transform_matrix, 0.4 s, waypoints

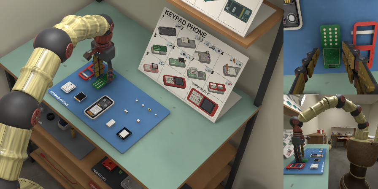R 715 329 49, 0 0 -100, -2 100 0, 52. Camera -156 -689 1502, 48 44 -76, 70 -71 3
matrix: -1.000 -0.020 -0.003 0.715 -0.020 1.000 0.003 0.329 0.003 0.003 -1.000 0.049; gripper: 0.052

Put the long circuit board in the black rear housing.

matrix: -1.000 -0.020 -0.003 0.713 -0.020 1.000 0.003 0.330 0.003 0.003 -1.000 0.039
